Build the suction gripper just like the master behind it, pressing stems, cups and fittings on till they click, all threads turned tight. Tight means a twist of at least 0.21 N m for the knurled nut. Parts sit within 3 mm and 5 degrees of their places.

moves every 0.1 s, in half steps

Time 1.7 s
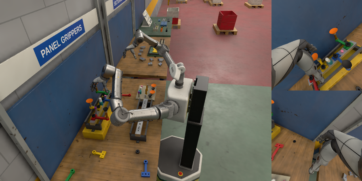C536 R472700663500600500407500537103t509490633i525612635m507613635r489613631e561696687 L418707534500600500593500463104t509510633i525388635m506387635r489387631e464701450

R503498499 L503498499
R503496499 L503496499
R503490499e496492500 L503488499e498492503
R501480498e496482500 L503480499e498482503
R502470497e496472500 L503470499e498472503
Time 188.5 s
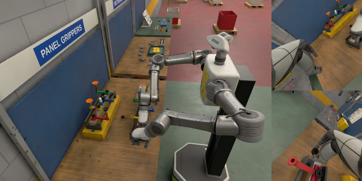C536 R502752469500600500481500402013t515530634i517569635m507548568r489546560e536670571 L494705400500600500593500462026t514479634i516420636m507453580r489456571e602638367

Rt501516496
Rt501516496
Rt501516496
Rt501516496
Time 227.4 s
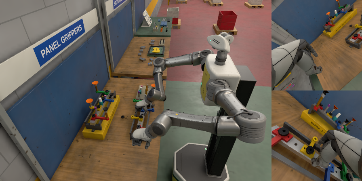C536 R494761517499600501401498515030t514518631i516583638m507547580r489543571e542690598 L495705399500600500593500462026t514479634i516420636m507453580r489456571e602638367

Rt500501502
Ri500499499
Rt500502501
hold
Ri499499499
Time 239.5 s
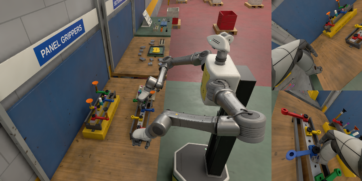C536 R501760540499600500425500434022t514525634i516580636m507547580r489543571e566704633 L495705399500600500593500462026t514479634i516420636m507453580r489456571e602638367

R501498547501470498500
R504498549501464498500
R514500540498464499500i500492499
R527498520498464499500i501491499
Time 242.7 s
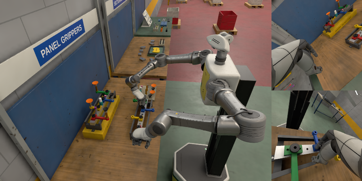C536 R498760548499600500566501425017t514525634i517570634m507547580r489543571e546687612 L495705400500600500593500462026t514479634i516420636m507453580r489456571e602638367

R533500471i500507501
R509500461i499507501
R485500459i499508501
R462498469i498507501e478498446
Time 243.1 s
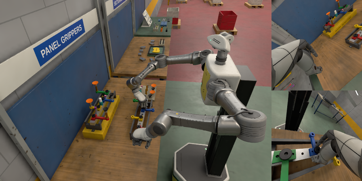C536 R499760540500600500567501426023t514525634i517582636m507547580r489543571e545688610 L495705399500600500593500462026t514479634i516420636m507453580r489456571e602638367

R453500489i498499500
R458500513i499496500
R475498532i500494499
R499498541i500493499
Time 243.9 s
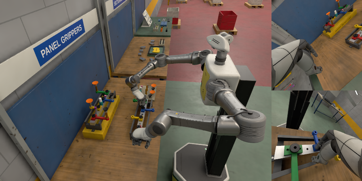C536 R498760548499600500566501425017t514525634i517570634m507547580r489543571e546687612 L495705400500600500593500462026t514479634i516420636m507453580r489456571e602638367

R533500471i500507501
R507500460i499508501
R487500458i499508501
R482498471i498507501
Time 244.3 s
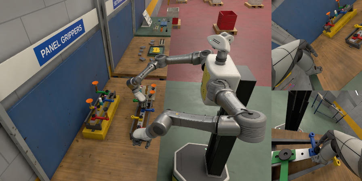C536 R499760540500600501567501425022t514525634i516581636m507547580r489543571e545687610 L495705399500600500593500462026t514479634i516420636m507453580r489456571e602639367

Ri499500500
Ri499498500
R504498505i499497500
Ri500496500
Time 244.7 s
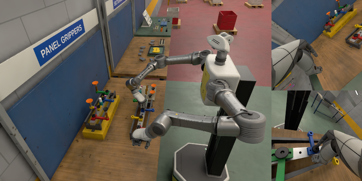C536 R498761540499600500566501425023t514525634i515581636m507547580r489543571e544687608 L495705399500600500593500462026t514479634i516420636m507453580r489456571e602639367

Ri500495500
Ri501494500
R502496501498500499500i501494499
R494494503i501493499
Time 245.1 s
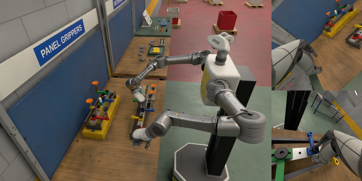C536 R498760539500600500566500425022t514525634i516580636m507547580r489543571e544687608 L495705399500600500593500462026t514479634i516420636m507453580r489456571e602639367

R475496504
R462496510i501492499
R464498523i501489498
R483498537i502489498
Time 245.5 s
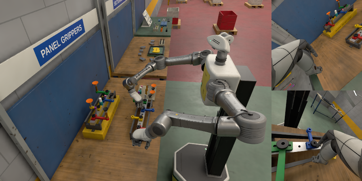C536 R491760541500600500566500425021t514525634i515577635m507547580r489543571e543688603 L495705399500600500593500462026t514479634i516420636m507453580r489456571e602639367

R512500544i502490498e507494525
R534500538
R547500523i501500500
R547498499i500503501
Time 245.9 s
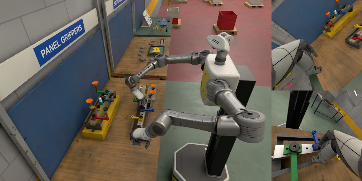C536 R497760548499600500566500425017t514525634i517569634m507547580r489543571e546687611 L495705400500600500593500462026t514479634i516420636m507453580r489456571e602639367

R537498480i499506502
R519498467i499506502
R495498460i498509502
R473498466i498508501
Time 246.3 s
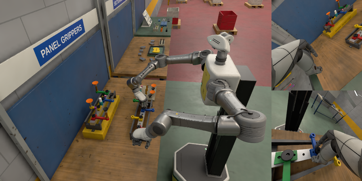C536 R500760541500600500567500425022t514525634i517580636m507547580r489543571e546687611 L495705399500600500593500462026t514479634i516420636m507453580r489456571e602639367

R456500479i498503500
R455500502i499498499
R464498523i500495499e487496470
R485498538i500495499e498492496
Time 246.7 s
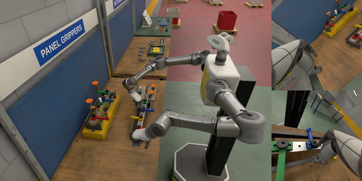C536 R491760542500600500566500425023t514525634i515581636m507547580r489543571e543688603 L495705399500600500593500462026t514479634i516420636m507453580r489456571e602638367

R512496544i501494499
R535498543i501494499
R558500536
R561500510
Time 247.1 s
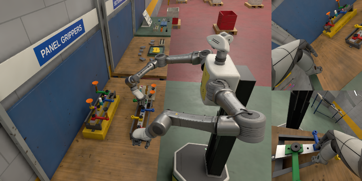C536 R498760549499600500566500425019t514525634i516574634m507547580r489543571e546687612 L495705400500600500593500462026t514479634i516420636m507453580r489456571e602638367

R552498477i500502501
R525498452i500502501e490502481
R493500440e476500449
R480498451
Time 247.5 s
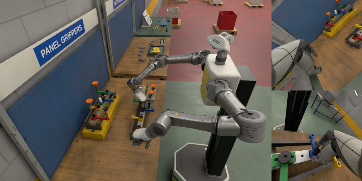C536 R501760539500600500566500425020t514525634i516576635m507547580r489543571e546687611 L495705399500600500593500462026t514479634i516420636m507453580r489456571e602638367

R488498477
hold
hold
hold
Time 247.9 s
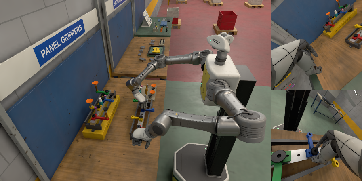C536 R500760538500600500566500425020t514525634i516576635m507547580r489543571e544687608 L495705400500600500593500462026t514479634i516420636m507453580r489456571e602638367

R502498501
hold
R499498497
hold
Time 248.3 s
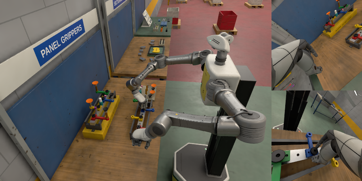C536 R499760537500600500566500425020t514525634i516576635m507547580r489543571e544687608 L495705399500600500593500462026t514479634i516420636m507453580r489456571e602638367

hold
hold
R508500507
R510500510
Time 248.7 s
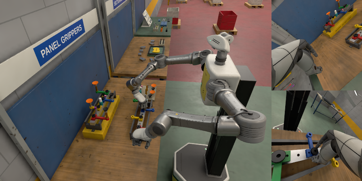C536 R500760538500600500566500425020t514525634i516576635m507547580r489543571e544687608 L495705399500600500593500462026t514479634i516420636m507453580r489456571e602638367

R508500509500496500500
R506498506500492500500t500503500i500498500
Rt501506500i500495500
Rt501506500i500495500
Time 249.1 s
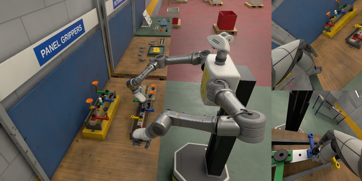C536 R500760539500600500569500428015t515528634i516574636m507547580r489543571e545687608 L495705399500600500593500462026t514479634i516420636m507453580r489456571e602638367

Rt501505500i500494500
Rt500501500i500498500
Rt501516495i502483495m500500499r500501498
Rt503532488i505469487m500500497r500500497
Rt505542480i508459479m500500496r500500497
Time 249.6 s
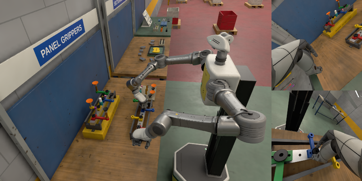C536 R500760539500600500569500428011t515532634i516571635m507547578r489544569e545687608 L495705399500600500593500462026t514479634i516420636m507453580r489456571e602638367

R502498501500504500500t505540481r500500497
R502498501499526502500t505541481i508459480m500500497r500500497
R503498502499550502500t505540481m500500497r500500497
R503498502500564500500t505540481m500500497r500500497e525494553
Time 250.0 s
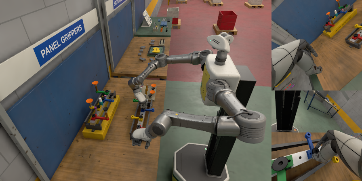C536 R500761539500600500550500413010t516533634i517571635m507547574r489543565e547688613 L495705399500600500593500462026t514479634i516420636m507453580r489456571e602638367

R503498502500568500500t504540481m500500497r500501497
R503498502499568502500t504540481i507459479m500500497r500501497
R503498502499566502500t504540481m500500497r500501497
R501498503499568502500t505540481m500500497r500501498e519476539
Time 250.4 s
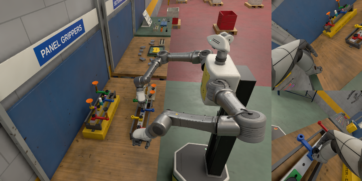C536 R500761538500600501504501400010t516533634i517571635m507547570r489545562e552685624 L495705399500600500593500462026t514479634i516420636m507453580r489456571e602638367

R501498503499568502500t505540481m500501498
R502498504499566502500t505540481m500501498r500502499
R503498502497566501500t505540481m500501499
R503498502497566501500t505540481e532562521
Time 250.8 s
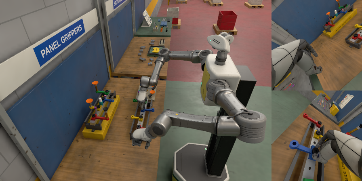C536 R501760538500600500457500410010t516533634i517571635m507548568r489547560e557683631 L495705399500600500593500462026t514479634i516420636m507453580r489456571e602638367

R503498502499568502500t505540481
R502498501499568502500t505540481
R502498501499568502500t505540481
R501498503501568503500t505540481
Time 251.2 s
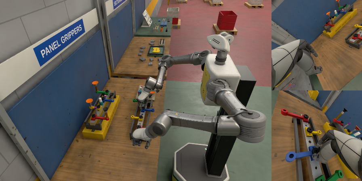C536 R501761538500600499420500440010t516533634i518571635m507548568r489547560e563700632 L495705399500600500593500462026t514479634i516420636m507453580r489456571e602638367

R501498503502568501500t505540481
R502498501500568500500t505540481e497550461
R502498501500566500500t505540481
R502498501502558501500t505541481i506460480
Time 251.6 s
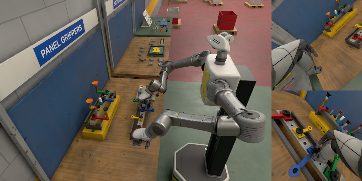C536 R500760539500600499401500483011t516532634i518570635m507548568r489547560e564711626 L495705399500600500593500462026t514479634i516420636m507453580r489456571e602638367

R502498501502548501500t506541480
R502498501502544501500t506541480
R502498501500544500500t506541480
R503498499501544498500t506541480e486518457
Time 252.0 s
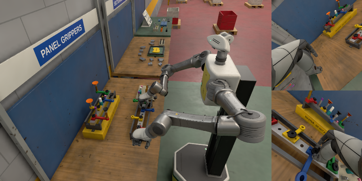C536 R500760539499600499401499514011t515532634i518570635m507548568r489547560e563718618 L495705399500600500593500462026t514479634i516420636m507453580r489456571e602638367

R503498499501544498500t506541480
R502498501503544499500t506541480
R502498501502540501500t505533487i504469487
R503498499500526500500t501512497i501489497
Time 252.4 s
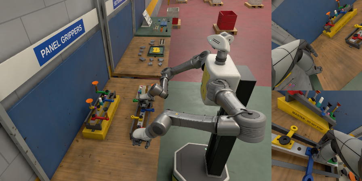C536 R501760539499600500409499541011t515531634i516569635m507548568r489547560e562722610 L495705399500600500593500462026t514479634i516420636m507453580r489456571e602638367

Rt500499500i502502500
hold
Ri501502500
Rt500500499
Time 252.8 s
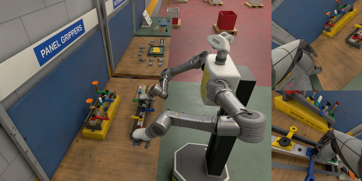C536 R500760538499600500410499543015t515528634i518572635m507548568r489547560e561722608 L495705399500600500593500462026t514479634i516420636m507453580r489456571e602638367

Rt500499499i500503500
Rt499493499i500507500m500499504r500499503
Rt499492500i499509500m500499507r500499505
Rt499495500i498506500m500498508r500499506
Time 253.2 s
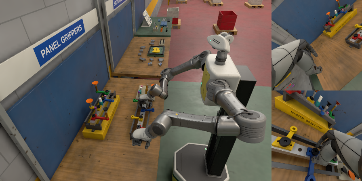C536 R500760538499600500410500543025t514522634i518580635m507547573r489546564e561722608 L495705399500600500593500462026t514479634i516420636m507453580r489456571e602638367

R502498501500494500500t500499500i499501500m499500507r500499506
R502498501500466500500t500501500i499498500m499500505r500499505
R503498502500434500500r500498504e507460564
R504498505500418500500m500500502
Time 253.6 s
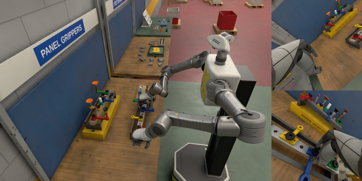C536 R500760538500600501401500513024t514522634i516579635m506547579r489544570e562719615 L495705399500600500593500462026t514479634i516420636m507453580r489456571e602638367

R504498505500412500500
R503498502500412500500r500500501e510444566
R502498501497418501500
R502498501497448501500
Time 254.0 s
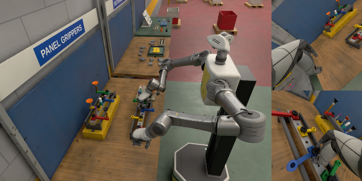C536 R500761539499600501410500456024t514522634i516579635m507546580r489544571e564707628 L495705399500600500593500462026t514479634i516420636m507453580r489456571e602638367

hold
R503498502498496499500
hold
hold
hold
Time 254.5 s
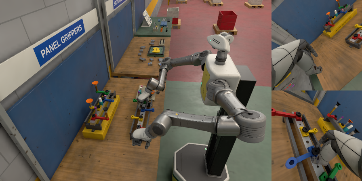C536 R500760539499600500412500452024t514522634i516579635m507546580r489544571e564706630 L495705399500600500593500462026t514479634i516420636m507453580r489456571e602638367

hold
R503498502
R505498503
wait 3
R502498501t500502500i500498500
R501498498t500504500i500496500
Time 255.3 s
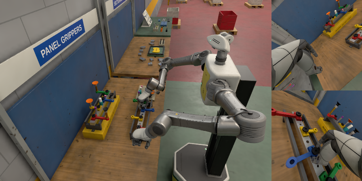C536 R501760539499600500412500452024t514523634i516579635m507546580r489544571e564706630 L495705399500600500593500462026t514479634i516420636m507453580r489456571e602638367

Rt501518496i502483496m500501498r500500497
Rt500501500i500499500m500501500r500499500
Rt500500501r500500501
Rt500507499i501492499r500500501
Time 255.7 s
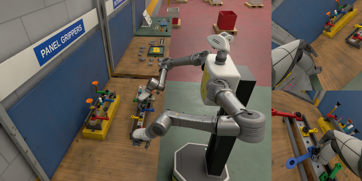C536 R501760538499600500412500452017t515528633i517575635m507547579r489543571e564706630 L495705399500600500593500462026t514479634i516420636m507453580r489456571e602638367

Rt502526492i503474492m500500497r500500497
Rt504539483i506460482r500500497
Rt504537483m500500497r500500497
Rt504538483i506463482m500500497r500500497
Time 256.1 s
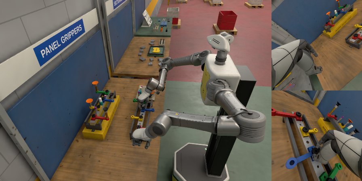C536 R500760538499600500412500452010t516532633i517570634m507547577r489543568e564706630 L495705399500600500593500462026t514479634i516420636m507453580r489456571e602638367

Rt504538483i506463482m500500497r500500497
Rt504538483m500500497r500500497
Rt504538483m500500497r500501497
Rt504538482m500500497r500501497
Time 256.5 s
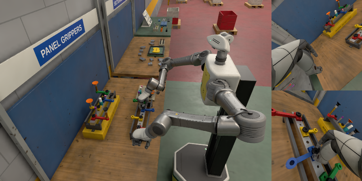C536 R500760538499600500412500452010t516532633i517570634m507548573r489544564e564706630 L495705399500600500593500462026t514479634i516420636m507453580r489456571e602638367

R502498501500504500500t504538482m500500497r500501497
R502498501500520500500t504538482m500500497
R502498501500538500500t504538482m500501497r500501498e497526477
R502498501500548500500t504538482
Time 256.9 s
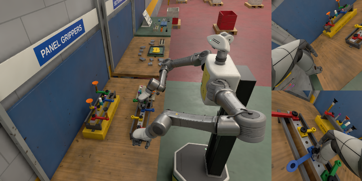C536 R501760538500600500407500464010t516532633i517570634m507548569r489545561e564708628 L495705399500600500593500462026t514479634i516420636m507453580r489456571e602638367

R502498501500552500500t504538482r500502499
R502498501500552500500t504538482
R503498502500552500500t504538482e488528456
R503498502500552500500t504538482
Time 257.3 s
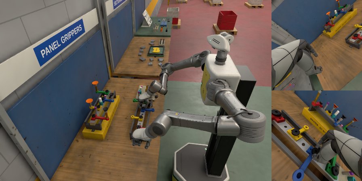C536 R500760538500600499400500500011t516532633i518570634m507549568r489547560e563715621 L495705399500600500593500462026t514479634i516420636m507453580r489456571e602638367

R502498501502554501500t504538482
R502498501502554501500t504538482
R503498502502554501500t504539482e486524444
R503498502500554500500t505539482
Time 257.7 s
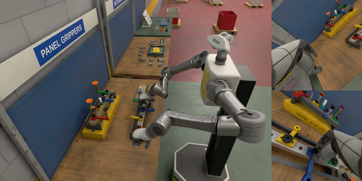C536 R500760538500600499406500535011t515531633i519570634m507549568r489547560e561721611 L495705399500600500593500462026t514479634i516420636m507453580r489456571e602638367

R502498504500550500500t503531488i503471488
R505498507503532499500t501510497i501490497
R507498508503514499500t500499500i500501500
Rt500499500i500501500
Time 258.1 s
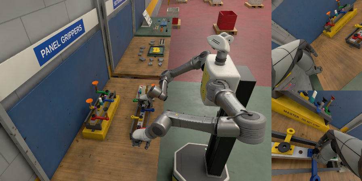C536 R500760537500600499417500556012t515531633i519571635m507549568r489547560e560724603 L495705399500600500593500462026t514479634i516420636m507453580r489456571e602638367

Rt500499500i499501500
Rt500499500
Rt500497500i500502500
Rt499493500i500507500m500499504r500499503
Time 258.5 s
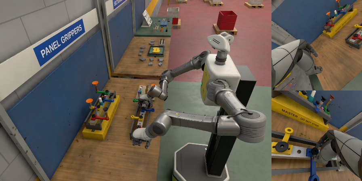C536 R501760539500600500418500557016t515528633i518573635m507549568r489547560e560724603 L495705399500600500593500462026t514479634i516420636m507453580r489456571e602638367

Rt499493500i499509500m500499506r500499506
Rt499496500i498506500m500500506r500499506
R502498504500494500500i498501501m500500507r500499506
R501498503500460500500t500500501m500500506r500498505
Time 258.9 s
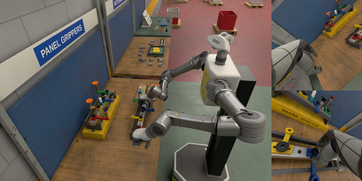C536 R501760538500600500417500555025t514522633i517581635m507548575r489545567e560724604 L495705399500600500593500462026t514479634i516420636m507453580r489456571e602638367

R502498501500422500500i499498500m500499505r500498504e507456580
R502498504499402502500
R504498505497398501500
R503498502498398499500e515436582
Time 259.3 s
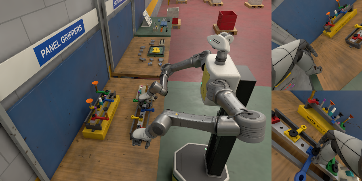C536 R500761539500600501400500496024t514522634i516579635m507547580r489543571e563715621 L495705399500600500593500462026t514479634i516420636m507453580r489456571e602638367

R502496501498404499500
R502496501497438501500
hold
R503498502497496501500
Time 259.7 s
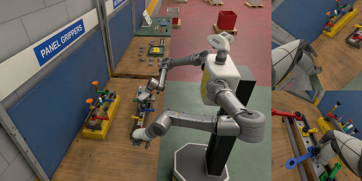C536 R500760538500600501412500453024t514522634i516579635m507547580r489543571e564705630 L495705399500600500593500462026t514479634i516420636m507453580r489456571e602638367

hold
Rt500502500i500499500
Rt500504499i500497500
Rt501513497i502488498m500500498r500501498
